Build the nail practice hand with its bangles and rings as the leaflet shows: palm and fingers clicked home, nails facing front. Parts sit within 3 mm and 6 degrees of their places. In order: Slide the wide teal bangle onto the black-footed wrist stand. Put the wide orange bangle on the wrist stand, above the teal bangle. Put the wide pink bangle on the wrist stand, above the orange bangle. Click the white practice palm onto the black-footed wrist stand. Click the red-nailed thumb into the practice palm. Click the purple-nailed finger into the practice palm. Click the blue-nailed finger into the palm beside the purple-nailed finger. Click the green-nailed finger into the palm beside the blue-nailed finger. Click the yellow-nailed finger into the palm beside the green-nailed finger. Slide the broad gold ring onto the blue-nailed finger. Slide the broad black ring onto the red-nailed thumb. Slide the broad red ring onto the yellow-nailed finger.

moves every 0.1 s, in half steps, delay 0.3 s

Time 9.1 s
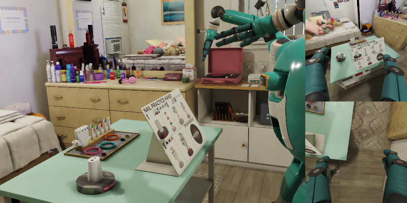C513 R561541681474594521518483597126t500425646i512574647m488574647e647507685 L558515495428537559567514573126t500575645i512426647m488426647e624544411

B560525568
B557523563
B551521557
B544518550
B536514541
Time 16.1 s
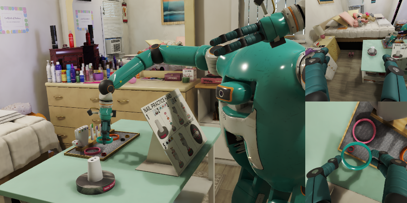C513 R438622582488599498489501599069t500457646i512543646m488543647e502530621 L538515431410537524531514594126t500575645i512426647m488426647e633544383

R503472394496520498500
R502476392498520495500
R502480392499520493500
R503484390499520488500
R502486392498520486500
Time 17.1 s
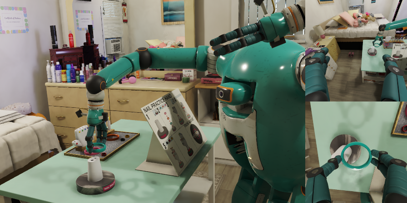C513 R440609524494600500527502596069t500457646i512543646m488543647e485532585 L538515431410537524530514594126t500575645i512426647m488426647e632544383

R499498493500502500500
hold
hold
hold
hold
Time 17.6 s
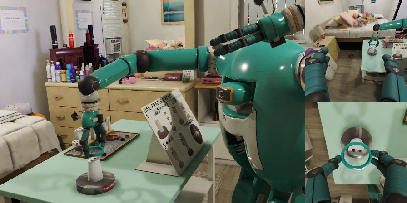C513 R440607512500600500534500594069t500457646i512543646m488543647e484534572 L538515431410537524530514594126t500575645i512426647m488426647e632544383

R501502503
hold
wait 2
R496514503
R494530504e502510492
R494548504e501520489
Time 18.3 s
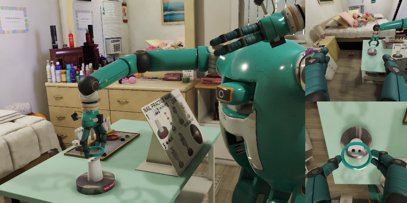C513 R440608513500600500534500594069t500457646i512543646m488543647e484534573 L538515431410537524531514594126t500575645i512426647m488426647e632544383

R496558500e501528489
R499576502
R497572501
R498560499
R500544500
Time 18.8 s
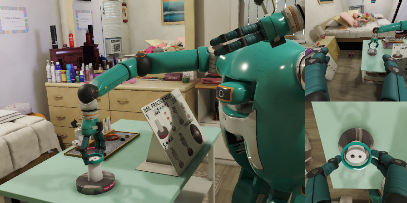C513 R440617513500600500534500594069t500457646i512543646m488543647e484538571 L538515431410537524531514594126t500575645i512426647m488426647e633544383

R500530500
R500524500
R500514500
hold
hold
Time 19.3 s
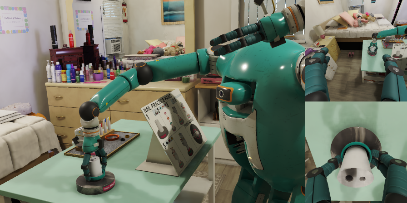C513 R439632514500600500534500594069t500457646i512543646m488543647e485547568 L538515431410537524530514594126t500575645i512426647m488426647e633544383

Rt500505500i500496500m500496500
R500500500t500501500i500500501m500500501
R500498500t500498500i500502500m500502500
R499494502t500497500i500503500m500503500
R499478502t500496500i500504500m500504500
R500458500t500495500i500505500m500505500
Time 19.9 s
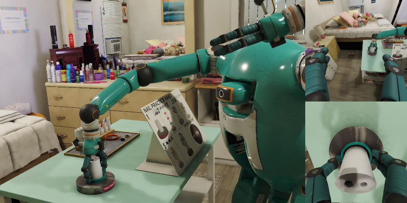C513 R440633513500600500534500594070t500456646i512543647m488543647e485548567 L538515431410537524531514594126t500575645i512426647m488426647e633544383

R501430498m500503500
R501410503t500498500i500502500
R501396512498500504500
R505398527498500508500
R505406549497498514500
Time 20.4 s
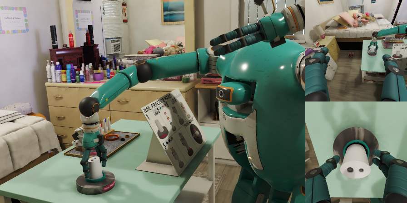C513 R439625514500600500534500594081t500450646i512548647m488549647e484542570 L538515431410537524531514594126t500575645i512426647m488426647e633544383

R504416569497498521500
R504432587495498524500
R504446596495498524500
R503470606496498518500
R503492608497498512500
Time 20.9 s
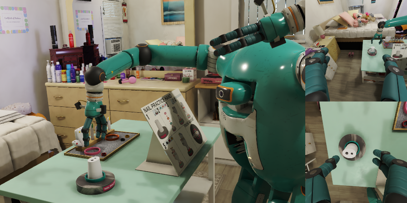C513 R440597525486599497532507594082t500450646i512549647m488549647e488524594 L538515431410537524531514594126t500575645i512426647m488426647e633544383

R500510609
R501520607502498501500e547490568
R501532607502498496500e542490554
R499540602503498495500e536500544
R499546602502498492500
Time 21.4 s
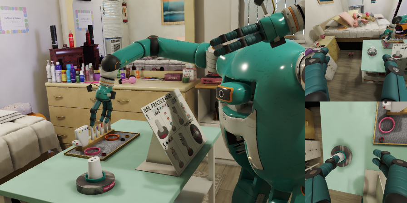C513 R440592551474596493529514594082t500450646i512549647m488549647e498520615 L538515431410537524531514594126t500575645i512426647m488426647e633544383

R498550599503498490500
R499550598503498490500
R499552598503498490500
R499552598503498490500
R499552598503498490500
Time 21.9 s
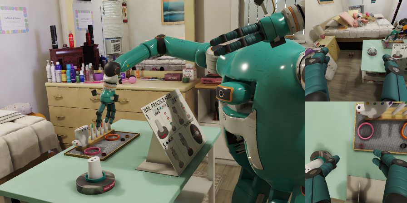C513 R440602579479598495528511595082t500450646i512549647m488549647e508521627 L538515431410537524531514594126t500575645i512426647m488426647e633544383

R499550598503498490500
R497550597504498491500
R497552597504498491500
R499552598503498490500
R499550593503498490500
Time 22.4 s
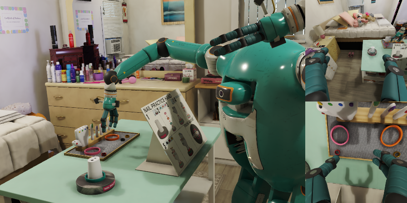C513 R440616605489599496527506596082t500450646i512549647m488549647e511525630 L538515431410537524531514594126t500575645i512426647m488426647e633544383

R499544584504498491500
R500534564504498493500e484532483
R499522542
R499510520
R501504507
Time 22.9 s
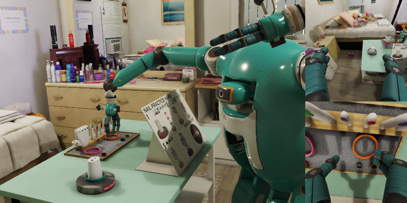C513 R441630631498600499526501597082t500450646i512549647m488549647e508535628 L538515431410537524531514594126t500575645i512426647m488426647e633544383

hold
hold
R493510496
R487518496
R489524495
